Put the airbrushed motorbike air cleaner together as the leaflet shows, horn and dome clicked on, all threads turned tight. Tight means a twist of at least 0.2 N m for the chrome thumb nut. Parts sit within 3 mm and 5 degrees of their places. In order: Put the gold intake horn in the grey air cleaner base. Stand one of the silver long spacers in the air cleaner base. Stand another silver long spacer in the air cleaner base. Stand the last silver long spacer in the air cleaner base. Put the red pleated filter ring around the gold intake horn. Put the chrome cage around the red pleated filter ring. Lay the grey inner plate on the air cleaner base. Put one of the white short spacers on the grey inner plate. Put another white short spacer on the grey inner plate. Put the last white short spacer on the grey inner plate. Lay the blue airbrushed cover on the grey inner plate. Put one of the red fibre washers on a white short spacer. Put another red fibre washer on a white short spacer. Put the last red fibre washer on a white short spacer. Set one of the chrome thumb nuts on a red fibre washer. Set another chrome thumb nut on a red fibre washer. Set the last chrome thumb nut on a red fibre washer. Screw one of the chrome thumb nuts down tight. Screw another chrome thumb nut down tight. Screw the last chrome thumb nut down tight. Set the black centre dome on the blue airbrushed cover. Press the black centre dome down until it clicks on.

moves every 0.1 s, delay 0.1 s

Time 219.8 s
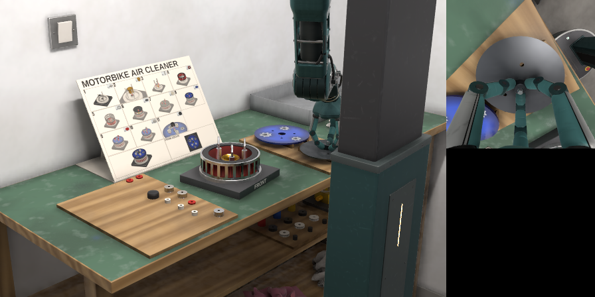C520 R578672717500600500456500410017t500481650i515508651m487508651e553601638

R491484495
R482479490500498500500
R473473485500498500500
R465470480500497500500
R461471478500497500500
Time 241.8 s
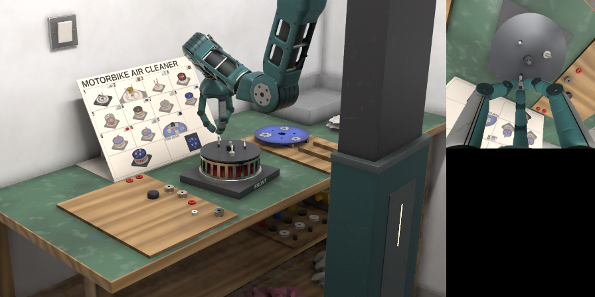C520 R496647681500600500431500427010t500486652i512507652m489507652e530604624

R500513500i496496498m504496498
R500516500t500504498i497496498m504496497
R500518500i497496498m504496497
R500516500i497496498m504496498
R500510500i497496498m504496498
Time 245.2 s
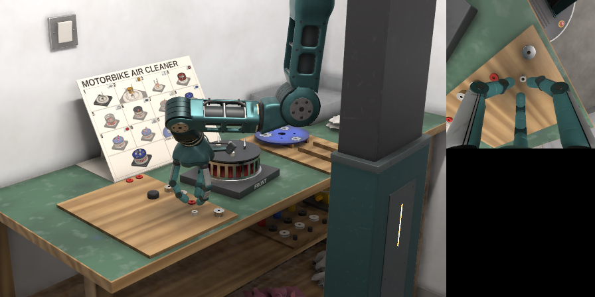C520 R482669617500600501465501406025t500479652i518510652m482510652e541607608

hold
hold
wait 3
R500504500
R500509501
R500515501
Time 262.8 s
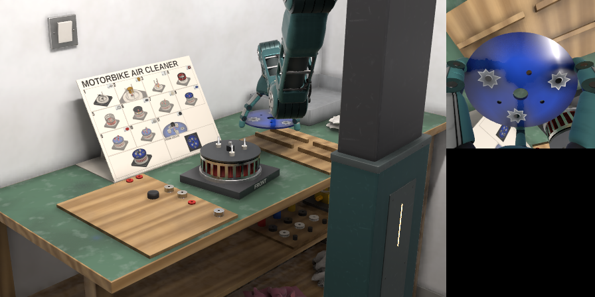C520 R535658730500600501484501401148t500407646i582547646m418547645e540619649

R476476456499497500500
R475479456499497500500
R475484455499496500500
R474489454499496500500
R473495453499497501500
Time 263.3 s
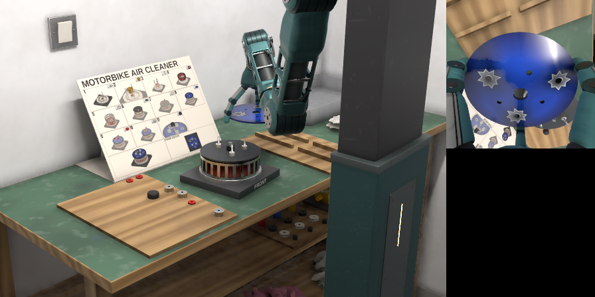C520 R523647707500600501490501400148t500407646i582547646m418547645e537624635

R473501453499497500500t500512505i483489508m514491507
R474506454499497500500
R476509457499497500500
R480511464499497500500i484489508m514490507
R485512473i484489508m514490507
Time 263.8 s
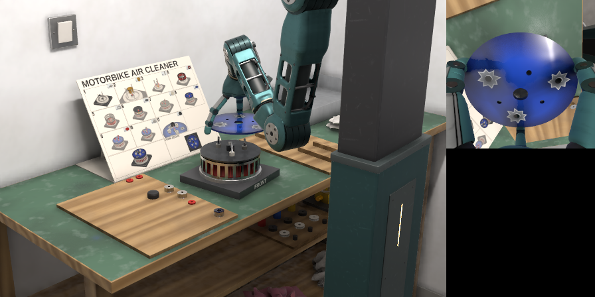C520 R509648683500600501496501400148t500407647i581547646m417548645e538628620

R490512483500499501500i483489508m514490507
R495510492500499501500i483489507m514490507
R499507497t500513505i483489507m514490507
Ri484489507m514490507
Ri484489507m514490507
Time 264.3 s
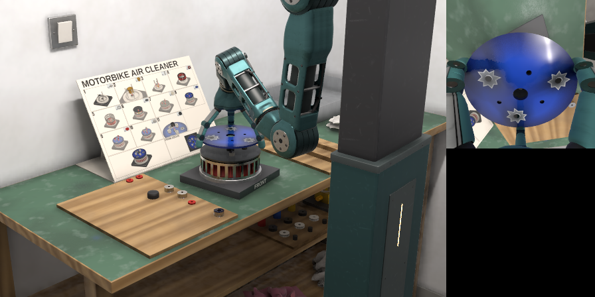C520 R505653675500600501498501400148t500407647i581547646m417548645e541629613

Ri484489507m514490507
Ri484489507m514490507
Ri484489507m514490507
Ri484489507m514490507
Ri484489507m514490507
Ri484489507m514490507
Ri484489507m514490507
Ri484489507m514490507
R500500500i484489507m514490507
R499502500i484489507m514490507
R499504500i484489507m514489507
R499505500i484489507m514489507
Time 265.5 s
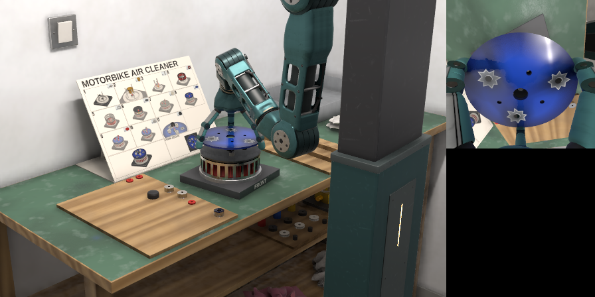C520 R505654675500600500498500400148t500407647i581547646m417548645e541629613

R500505500i484489507m514489507
R500504500i484490507m514489507
Ri485490507m514489507
Ri485490507m514489507
R500500500i485490507m514489507
Ri485490507m514489507
Ri485490507m514489507
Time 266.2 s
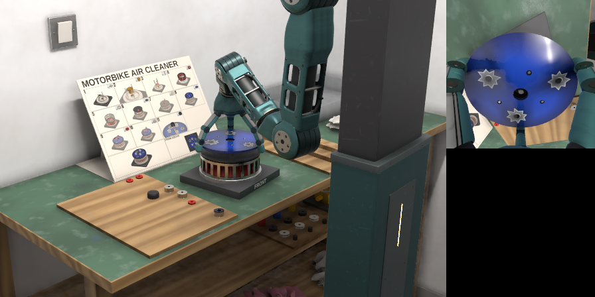C520 R504656675500600500498500400148t500407647i582547646m417548645e542629613

R500502500i485490507m514489507
R500507500i485490507m513489507
R500510500i485490507m513489507
R500509500i485490507m513489507
R500506500i485490507m513489507
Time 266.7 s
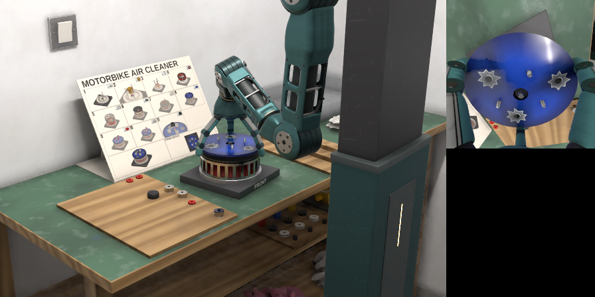C520 R504659675500600500498500400148t500407647i582547646m417548645e543629612

Rt499513505i485490507m513489507
Rt499513505i485490507m513489507
Rt499513505i485490507m513489507
Rt499513505i485490507m513489507
Rt499513505i485490507m513489507
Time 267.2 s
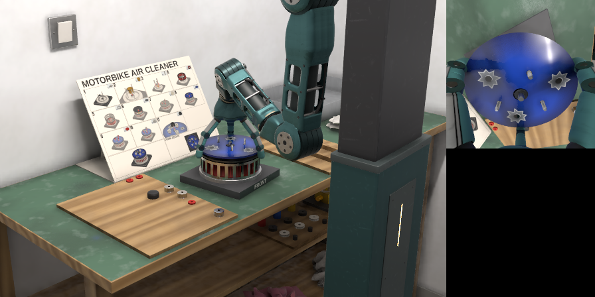C520 R504660675500600500498500400148t500407647i582547646m417548645e543629611

Rt499510504i489492506m510492505
Rt500503501i496497502m503497502
R500499500t500499500i501500500m499500500
R500498500t500499499i501500499m499501499
R500496500t500498499i501501499m499501499
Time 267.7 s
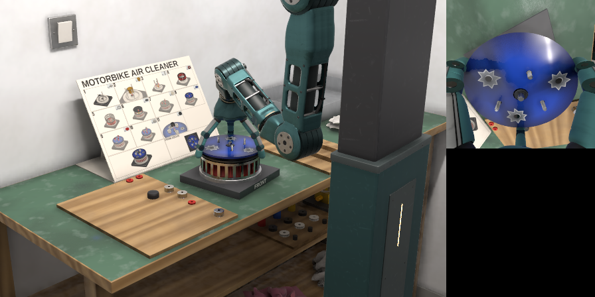C520 R505660675500600500498500400148t500405646i583548645m416549644e543629611

R500492500t500498498i501501498m498501498
R500487500t500493495i505503496m495503497
R500478500
R500472500t500495496
R500475500
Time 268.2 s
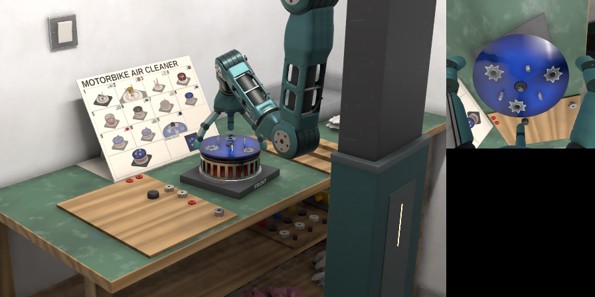C520 R505653675500600501498501400148t500399641i588551641m411551641e542629613

R500482500t500499499i501501499m500500499
R500491500t500499500m500500499
hold
R500500500
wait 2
Rt500503502i498499502m502499502
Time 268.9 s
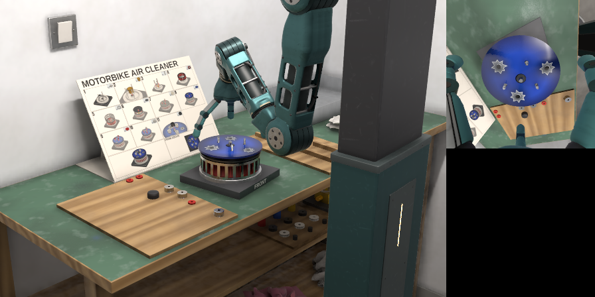C520 R505647675500600500498500400148t500397640i589551640m411551640e538628617

Rt500509506i493496506m507496506
Rt500515510i487493510m512493510
Rt500515510i486492510m514492510
Rt500511507
hold
hold
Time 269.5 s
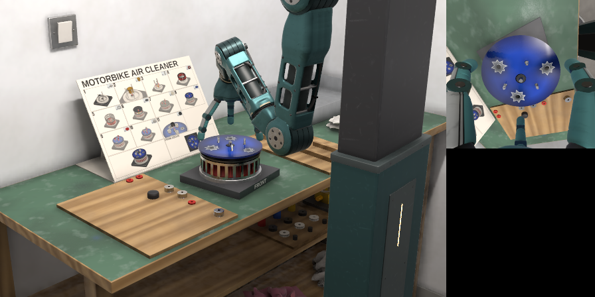C520 R505647675500600500498500400148t500414651i576544651m424544651e538628617

hold
R498499498t500503500i496498501m504498501
R496498496t500508500i492495501m508495501
R493497493500499500500t500511500i489494500m511494500
R490496490t500510500i490494500m510494500
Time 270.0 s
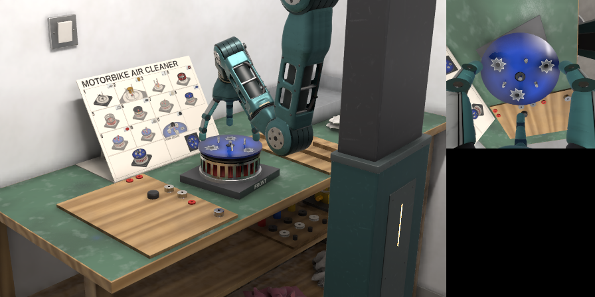C520 R503646674500600500498500400140t500422653i568539653m432539653e538628617

R487496487500498500500t500508499i491495499m509495499
R485496484500498500500t500505500i490494500m510494500
R484496483500497500500t500505500i490494500m510494500
R485496482t500506500i489494500m511494500
R485497482499498500500t500508500i490494500m510494500
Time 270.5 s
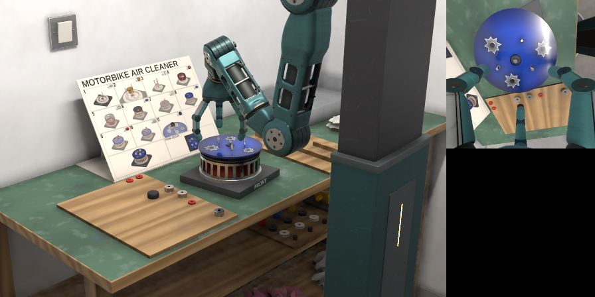C520 R496644667500600501502501400108t500433653i552530653m448530653e537628616

R486497481499498500500t500508500i490494500m510494500
R486498481500498500500t500509500i490494498m510494498
R487499480500497500500t500509500i490494494m510494494
R488500480t500509500i490494490m510494490
R489500480499498500500t500509500i489494486m511494486
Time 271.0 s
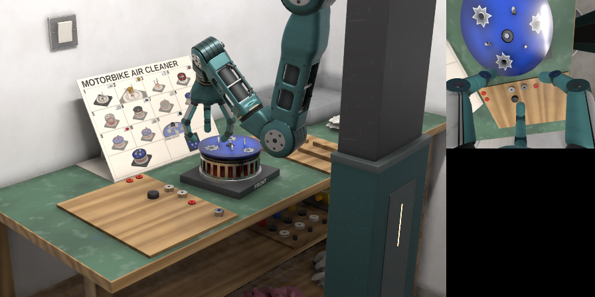C520 R489643657500600501506501400075t500447653i536521649m464521649e535628615

R489502480499498500500t500511495i490494490m510494490
R489504480500497500500t500512491i491495494m509495494
R491506479t500511487i493496498m507496498
R492507479500498500500t500512488i496498499m504498499
R493508480499498500500t500510493i497498500m503498500
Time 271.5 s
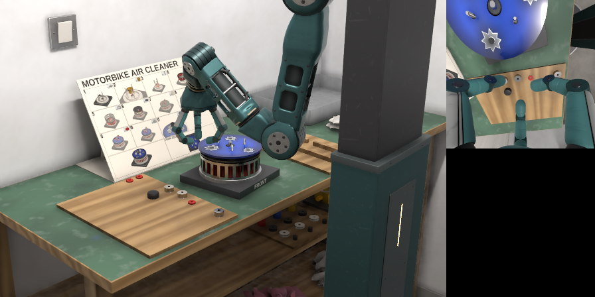C520 R484645646500600501510501400042t500464642i523513637m478513637e535628612

R493509480t500508497
R494510481500499501500t500506499
R494511483t500494503i498499499m502499499
R496512486500501500500t500498500i495497497m505497497
R497513490499504500500t500503499i501500500m499500500
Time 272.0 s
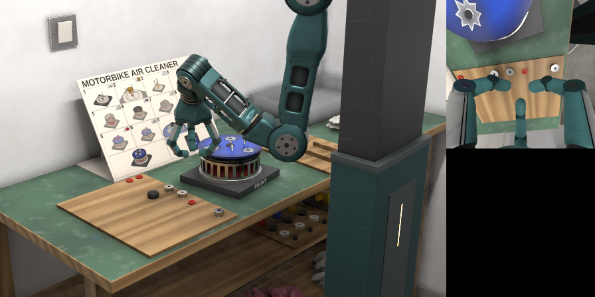C520 R481650637500600501512501401033t500471638i520511636m480511636e537629610

R499514494499506500500
R499514497500507500500
R500515498500508500500
R500515498500508500500
R500515498500508500500
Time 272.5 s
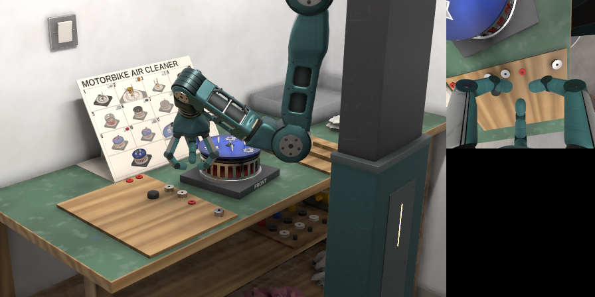C520 R480657634500600500500500400031t500476636i521512637m479512637e539629609

R499515498500508500500
R500515498500508500500
R500514498500508500500
R500514498500508500500
R499514498500507500500
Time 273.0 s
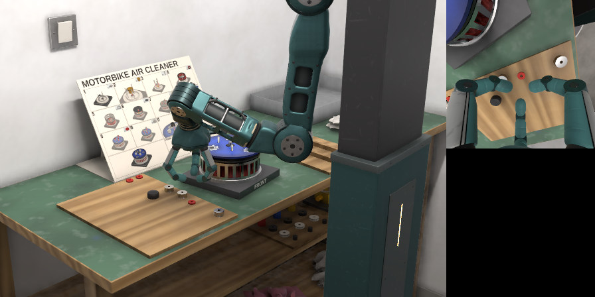C520 R480665633500600500486500401031t500476636i521512637m479512637e540629609

R499515499500506500500
R500514499500505500500
R500512499500504500500
R500510499500503501500
R500508500
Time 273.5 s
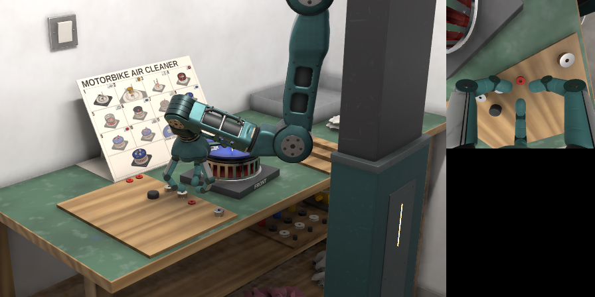C520 R480672633500600500477501403031t500476636i521512637m479512637e540629609

R500505500
hold
hold
R500500500
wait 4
R500504500
R500509500499500499500
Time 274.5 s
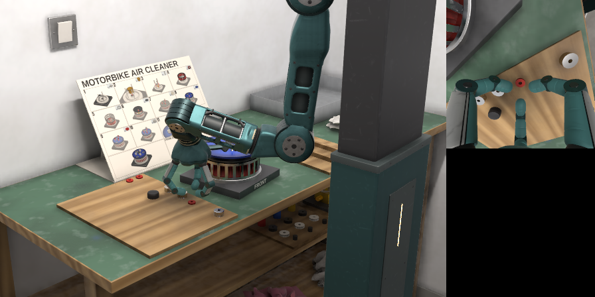C520 R480674633499600500476500403031t500476636i521512637m479512637e540629609

R500515501
R500517501500500500500
R501514500
R500508500
R500503500
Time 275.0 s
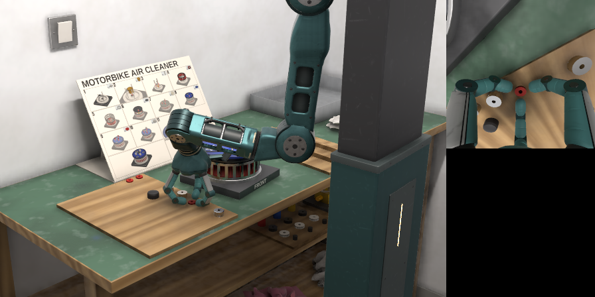C520 R480681633500600500476500403031t500476636i521512637m479512637e541629609

hold
hold
Rt500504500i496498500m504498500
hold
Rt500504500i496498500m504498500
Rt500503500i496498500m504498500
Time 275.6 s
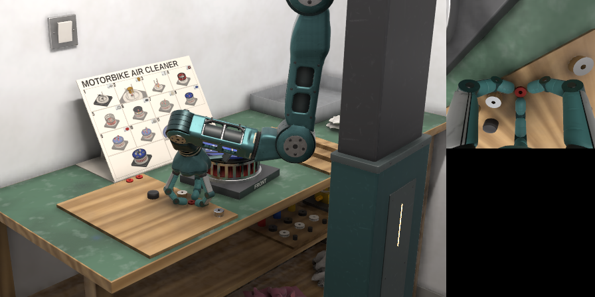C520 R480681633500600500476500403024t500480636i518510636m482510636e541629609

Rt500503500i496498500m504498500
Rt500503500i496498500m504498500
Rt500503501i496498501m504498501
R500501500t500503501i496498501m504498501
Rt500499500i499500500m501500500
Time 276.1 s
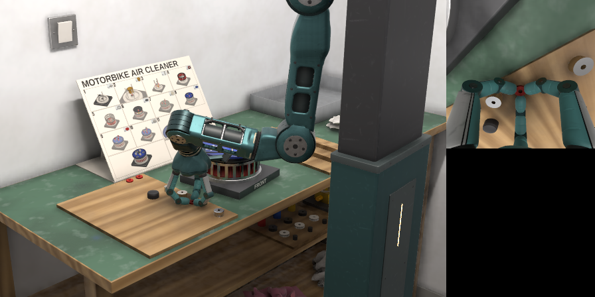C520 R480681633500600500476500403015t500484636i513508637m487508637e541629609

Rt500501498i497498497m503498497
R500502500t500502497i496498496m504498496
R500500500
R500495501t500502499m503498498
R501488502i497498498
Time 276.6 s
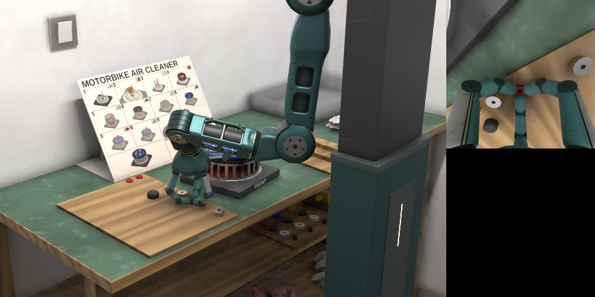C520 R480681633500600500476500403014t500483635i513508636m487507635e541629609

R502479506500499500500
R505469511500497500500
R508462518500495500500
R511457523500494500500
R515458528500495500500
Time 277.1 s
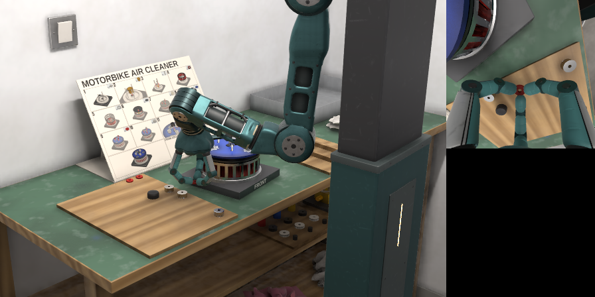C520 R482667638500600500481500402014t500483636i513508636m487507635e541629609

R519462532
R524470535500502499500
R529479537500507499500
R532487536501510499500
R531492533501511500500
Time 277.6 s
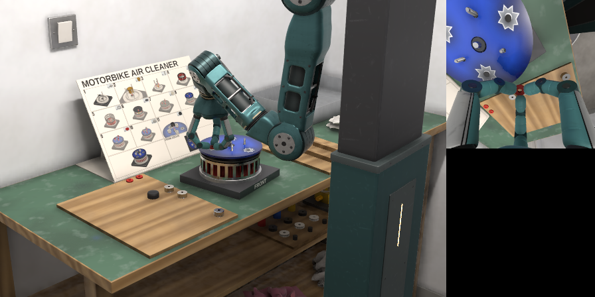C520 R494651655500600499478499403014t500483636i513508636m487507635e539629612

R526496525501509500500
R518499517500507499500
R511500509500504499500
hold
hold
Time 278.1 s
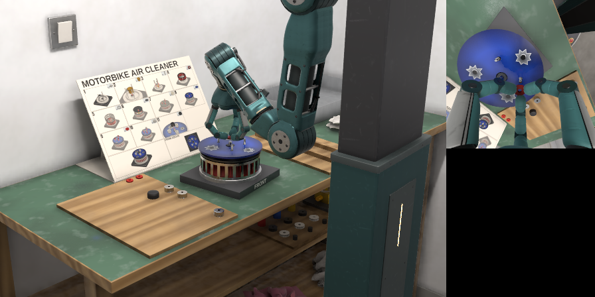C520 R505649665500600499466499406014t500483636i513508636m487507635e539629614

hold
hold
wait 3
R501503500
R502507499
R502510499i497497498m502498499
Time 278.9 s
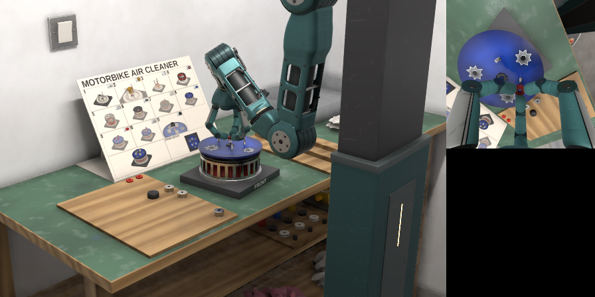C520 R505649665500600500466500406014t500483636i513508636m487507635e540629613

R501511499i497497498m502498499
R501513500i497497498m502498499
R500514500i497497498
R500512500i498497498m501498499
R500508500t500501499i499498498m501499499
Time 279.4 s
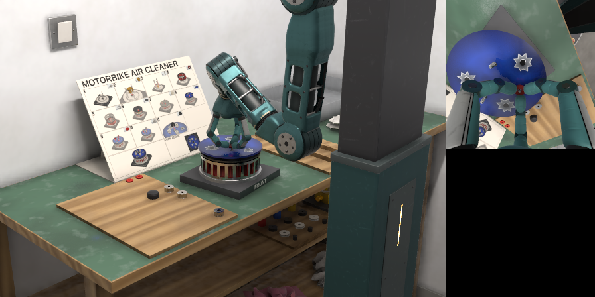C520 R505655665500600499466500406014t500483636i513507636m487507636e543629611

R500504500i499498498
Ri499498499m501499499
Ri498497499m502498499
Ri498497499
Ri498498499m502498499
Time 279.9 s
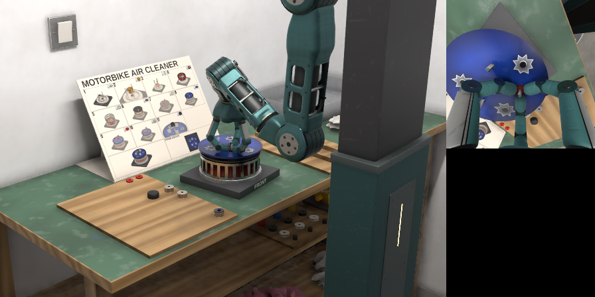C520 R505657665500600500466500406014t500483635i513507636m487507636e544629610

R500500500i500499499m501499499
R500499500t500499500i501500500m499500500
R500498500i502501500m499501500
R500497501t500497500i502501500m498501500
R500493500t500493500i507504500m493504500
R499488500t500495501
R494482501t500496501i505503501
